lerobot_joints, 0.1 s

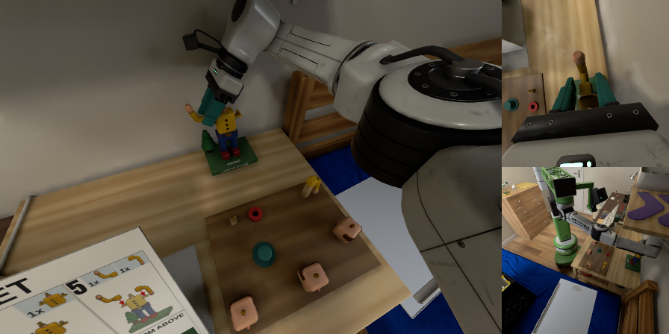R joints -12 92 -102 34 -43 84 -90, 822 455 187, -39 43 -81, 74 67 1, 38. Torso joints 341. Base. Head 20 53. Camera 512 220 454, 57 21 -80, 34 -94 0
{"j1.pos": -11.9, "j2.pos": 92.4, "j3.pos": -101.6, "j4.pos": 34.0, "j5.pos": -43.4, "j6.pos": 84.4, "j7.pos": -90.5, "grip.pos": 41, "t1.pos": 341.2, "forward.pos": 0.0, "left.pos": 0.0, "turn_left.pos": 0.0, "pan.pos": 19.8, "tilt.pos": 52.8}

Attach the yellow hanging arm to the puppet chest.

{"j1.pos": -11.8, "j2.pos": 94.2, "j3.pos": -101.0, "j4.pos": 32.8, "j5.pos": -42.9, "j6.pos": 86.7, "j7.pos": -90.3, "grip.pos": 41, "t1.pos": 341.3, "forward.pos": 0.0, "left.pos": -0.1, "turn_left.pos": 0.0, "pan.pos": 19.7, "tilt.pos": 52.7}
